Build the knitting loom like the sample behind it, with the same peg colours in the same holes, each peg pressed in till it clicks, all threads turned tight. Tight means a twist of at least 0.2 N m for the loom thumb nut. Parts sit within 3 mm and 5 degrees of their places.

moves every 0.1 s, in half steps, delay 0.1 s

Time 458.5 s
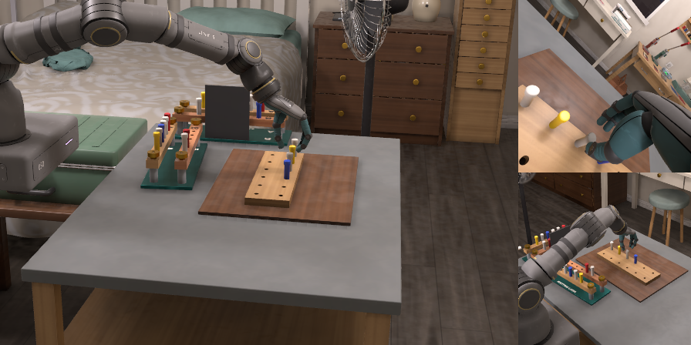C520 R519646692500600500597500476025t513520604i517558606m503558605e427574661

R498540499t500504500i500494500m500495500
R498534499t500504500i500494500m500495500
R498524499t500504500i500494500m500495500
Rt500504500i500493500m500494500
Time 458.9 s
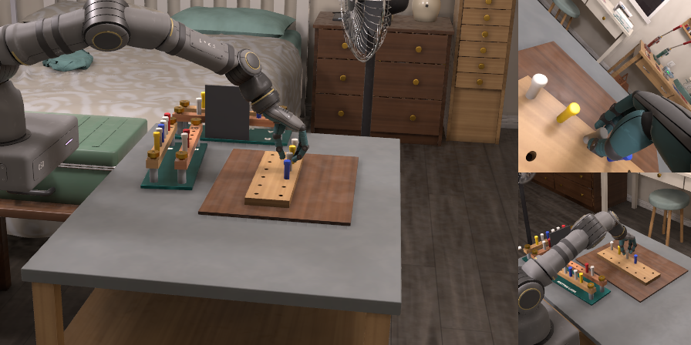C520 R519652692500600500597500476013t513525604i517550606m503552605e428576661

Rt500504500i500493500m500494500
Rt500505500i500495500m500494500
Rt500499500i500499499m500494500
Rt500504499i500494498m500499499
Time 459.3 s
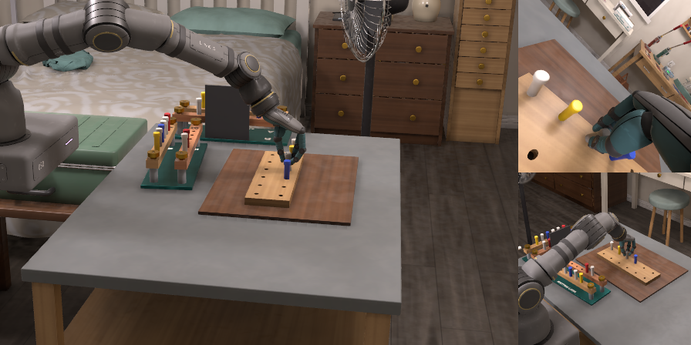C520 R518653692500600500597500476006t513528605i518546607m503546606e428577661

Rt500509497i500492497m501499498
R500502500t501515495i500492497m501499498
R500498500t501513496i499496498
R501482498t502510497i499499499
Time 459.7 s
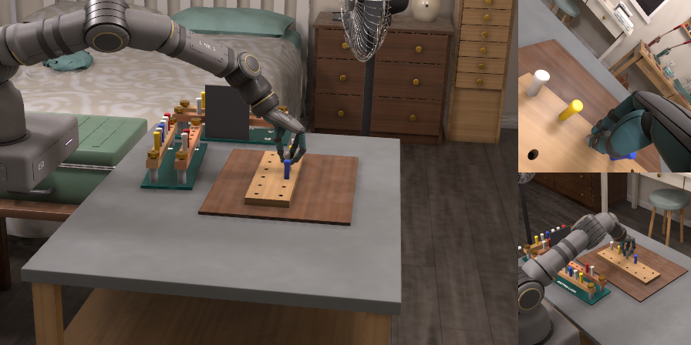C520 R518653692500600500597500476003t512528604i518540605m504546605e428577661

R496466498
R480458504
R457462510
R427466518
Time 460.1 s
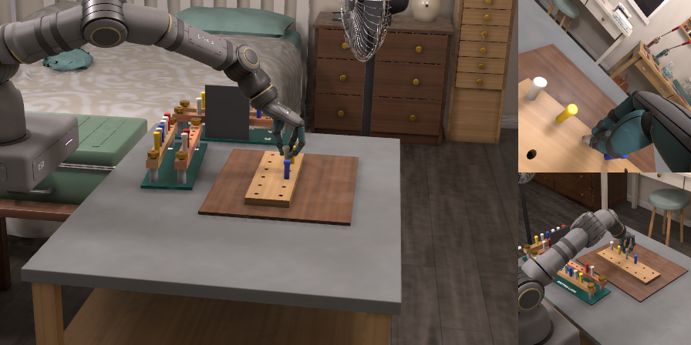C520 R517649692500600500597500476003t512528604i517540605m504547605e427574661

R402468523e455420482
R384470528
R376470530t503511497m500496498
R371472532t503512496i500498499m500495498
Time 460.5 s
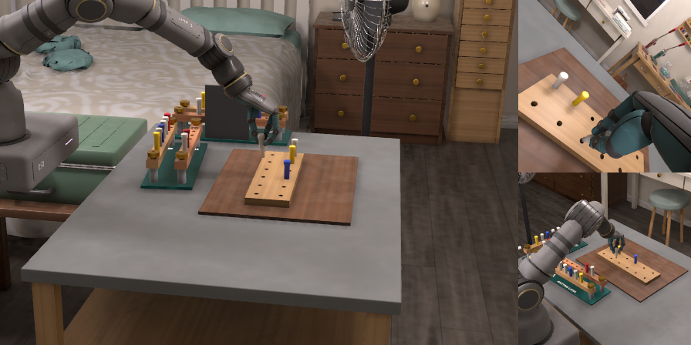C520 R502643697500600500597499476003t512528604i517541605m504547605e420562659

R369474531
R371476530t503512496e431432509
R376478530
R391482527
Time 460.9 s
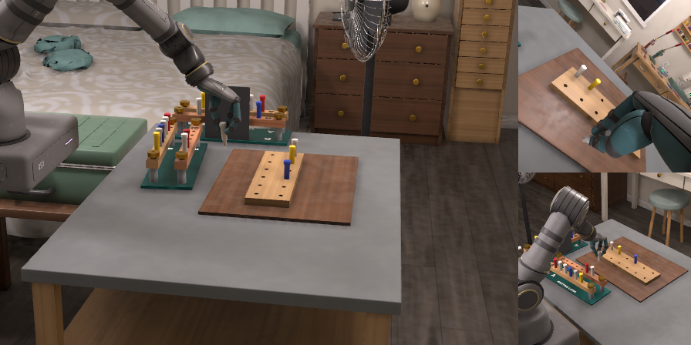C520 R481639702501600500597499476002t513529604i518541605m503546605e409549660

R408486524
R429492517
R449496513
R468500506t502508498i500501500m500496498
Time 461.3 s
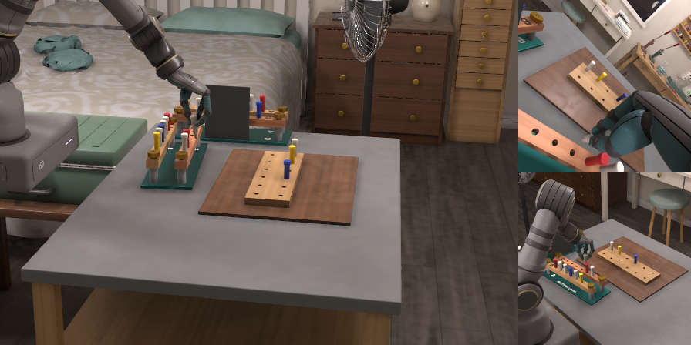C520 R466637706500600500597500476002t513529604i518541605m503546605e400542663

R482502505
hold
hold
R500500500
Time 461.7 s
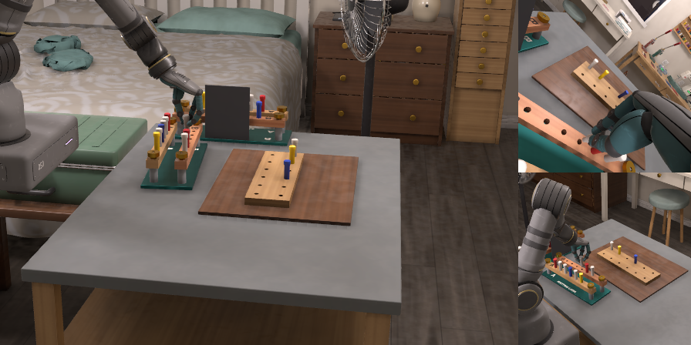C520 R462637707500600500597500476002t514529604i518541605m503546605e398540664

hold
hold
R502500501496500505500
R507500504489500513500
R508504506485500517500
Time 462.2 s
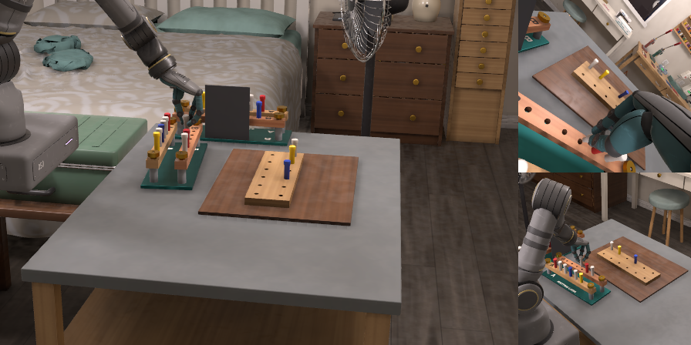C520 R462637707499600499597500476002t514529604i518541605m503546605e398540664

R506508505t500508497i500499499
R504510502
R501510498
R501512498
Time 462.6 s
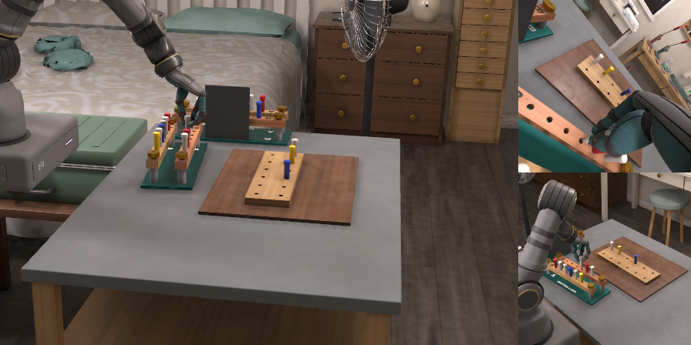C520 R463638708492599493597506476002t514529604i518541605m503546605e403543664

R501512498
R500512500
R500512500
R499510497
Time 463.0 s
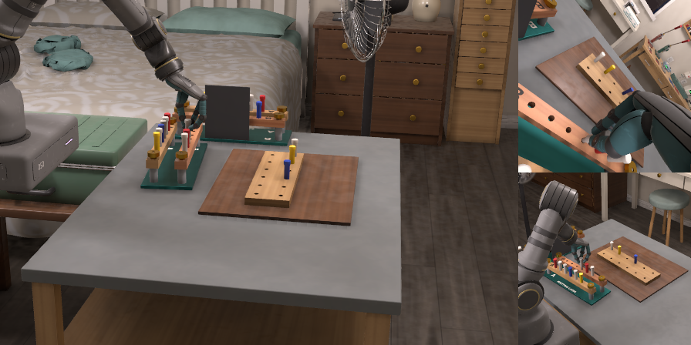C520 R463641708492599493597506475002t514529604i518541605m503546605e404544665

hold
R499504497
Rt500510497m501496498
Rt500511497m501495498
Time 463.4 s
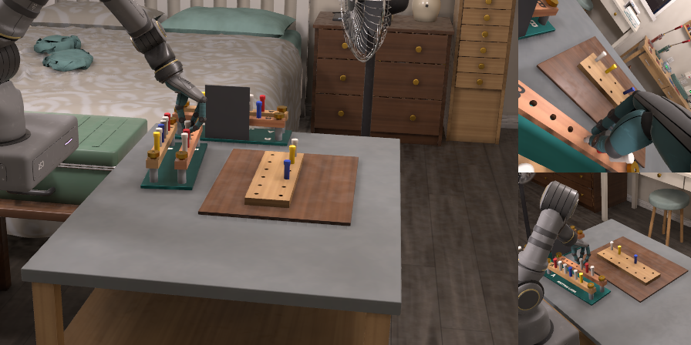C520 R463642708492599493597506476002t514529604i518540605m503546605e405545665

Rt500512496i500499499
Rm500495497
R501506498
R501512498
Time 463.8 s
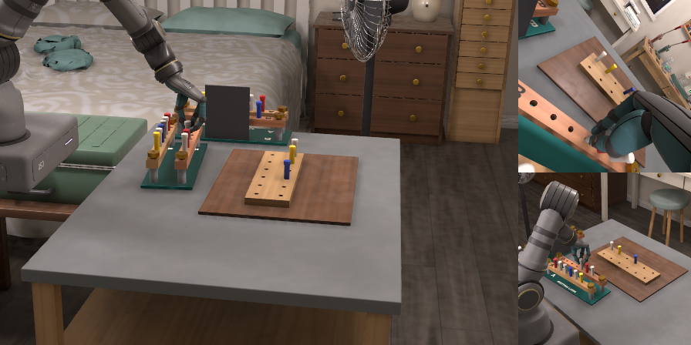C520 R463642708492599493597506476001t513529604i518540605m504546605e405545665

R501514498
R499516497
hold
R499510497
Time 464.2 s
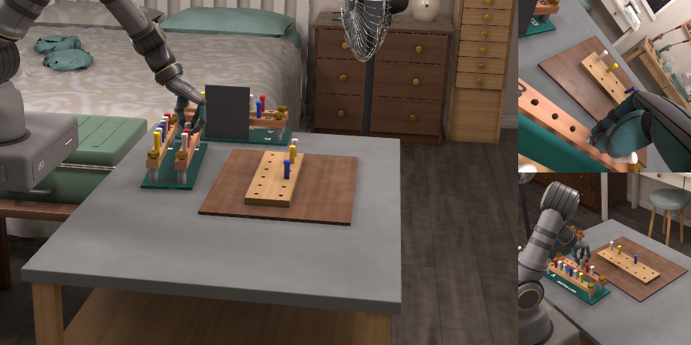C520 R463643708492599493597506475001t513530604i518540605m503546604e406545665

hold
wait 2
R501504498t500505498m501497499
Rt500499500m500499500
R501502498i500501500m500501500
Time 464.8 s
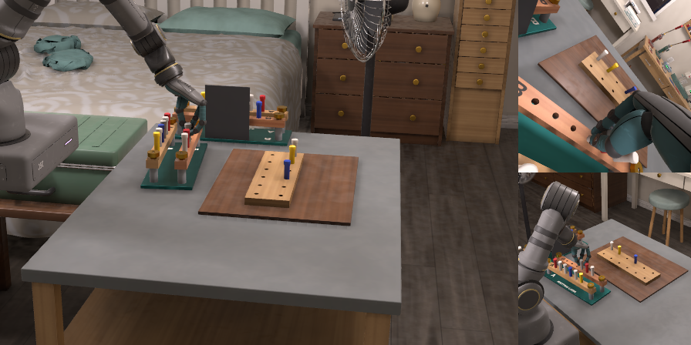C520 R463643708492599493597506476000t513530604i518539604m503546604e406545665

R499500497t500499500i500503501m500502500
R499496497t500499500i500504502m500503500
Rt500498500i500506502m500503500
R501494498t500492500i501516501m500510500
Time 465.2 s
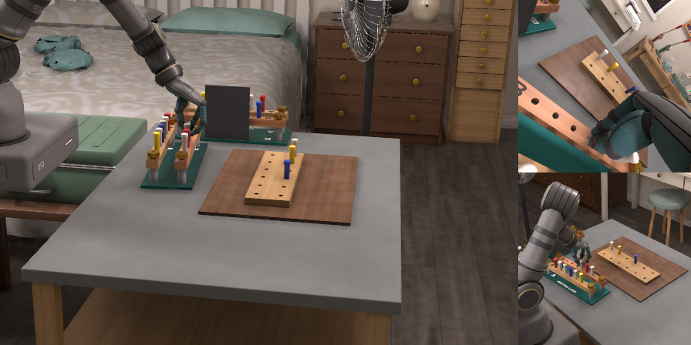C520 R463643708492599493597506475004t513527604i517539604m503548604e406545665

R500494500t500490500i501525498m500513500
R500494500t500493501i500519499m500509501e501500494
R500492500t500498501i500509500m500503501
R501486498i499500501
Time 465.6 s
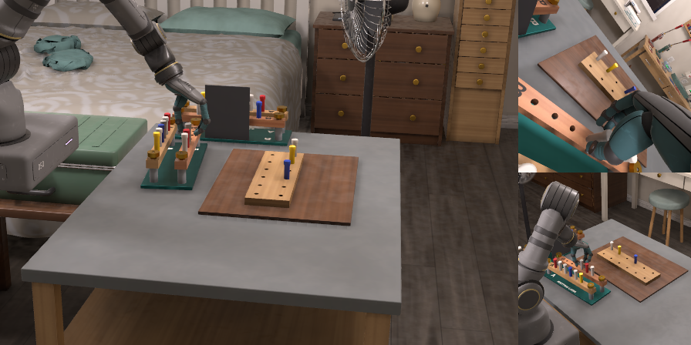C520 R463643708492599493597506475028t513519604i518560604m503560605e405545665

R501476498t500501500m501499500
R501464498i500498500
R501458498
R508462493
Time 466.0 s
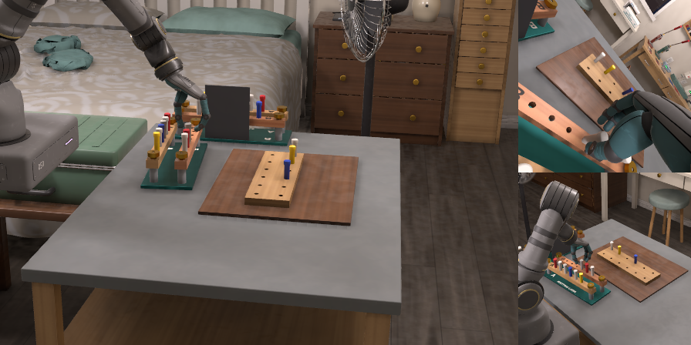C520 R463639708492599493597506475028t513519605i517560605m504559605e404544664

R517474488
R526488484
R528502485
R520510487
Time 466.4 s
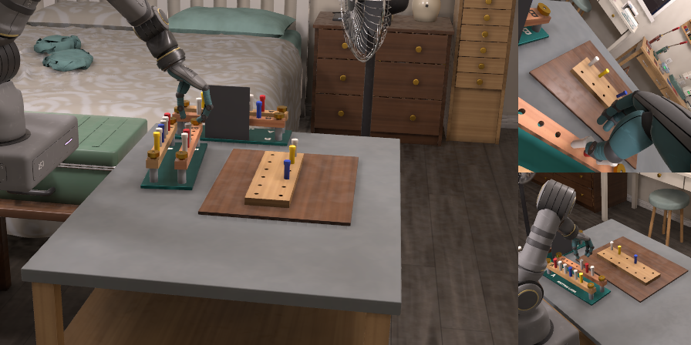C520 R465634706492599493597506475028t513519605i518560605m504559605e401542663

R510514494
R501512498
R498510499
R498510499
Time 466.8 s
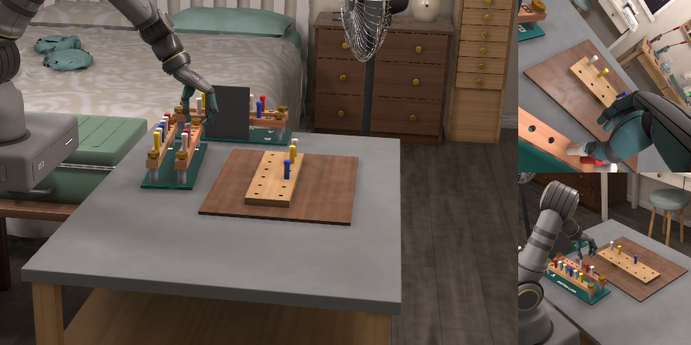C520 R468636705492599493597506476028t513519605i518560605m504559605e403544663

R499516497
R499524497
R500528496
R500530496
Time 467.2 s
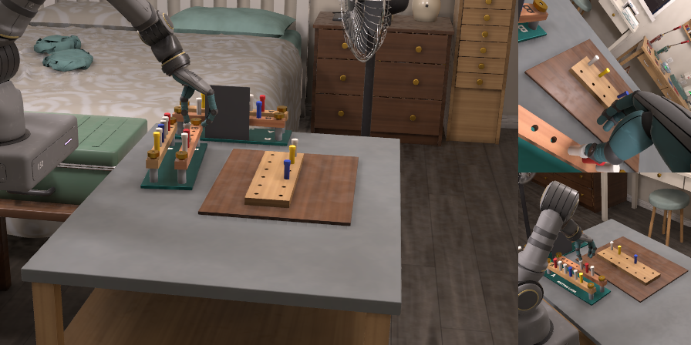C520 R467637706492599493597506476030t512517605i518560605m504559605e404544663

hold
Rt501505500
hold
Rt500507500
